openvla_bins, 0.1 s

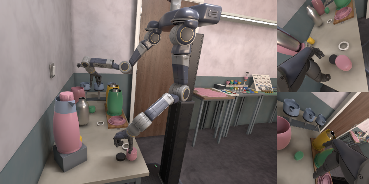R -380 -64 1298, -5 95 30, 35 -26 90, 96, tips 15 -12 123, 23 104 125, 6 107 125, -10 40 66, -21 39 60. L -79 303 806, -7 95 29, 79 23 -57, 68, tips 15 -6 124, 24 -88 125, 6 -88 125, -10 -40 66, -21 -39 59. Base. Camera 635, 8 -95 -29

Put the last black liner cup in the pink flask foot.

128 128 128 128 128 128 255 128 128 128 128 128 128 128 128 128 128 128 128 128 128 128 126 132 135 127 142 132 181 128 128 128 128 128 128 128 128 128 128 128 128 128 128 128 128 128 128
